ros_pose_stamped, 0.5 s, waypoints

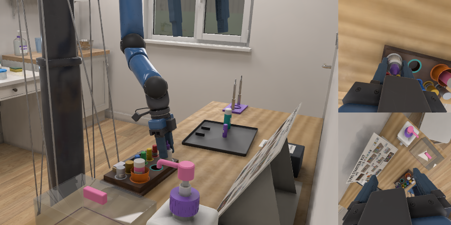R 731 -84 484, 15 3 -99, -36 -93 -8, 94. L 457 92 59, 21 7 -98, 34 -94 0, 37. Base. Camera 1193 -606 517, -69 66 -30, 68 73 4
right_pose: {position: {x: 0.7312, y: -0.0839, z: 0.4835}, orientation: {x: -0.980, y: 0.185, z: -0.071, w: 0.030}}
right_gripper: {position: 0.0940}
left_pose: {position: {x: 0.4570, y: 0.0924, z: 0.0588}, orientation: {x: -0.979, y: -0.172, z: -0.108, w: 0.017}}
left_gripper: {position: 0.0367}
base: {forward: 0.0000, left: 0.0000, turn_left: 0.000}

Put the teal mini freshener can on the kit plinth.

right_pose: {position: {x: 0.7315, y: -0.0838, z: 0.4834}, orientation: {x: -0.980, y: 0.185, z: -0.071, w: 0.030}}
left_pose: {position: {x: 0.4575, y: 0.0925, z: 0.0700}, orientation: {x: -0.979, y: -0.172, z: -0.109, w: 0.017}}
left_gripper: {position: 0.0517}
base: {forward: 0.0001, left: 0.0001, turn_left: 0.000}
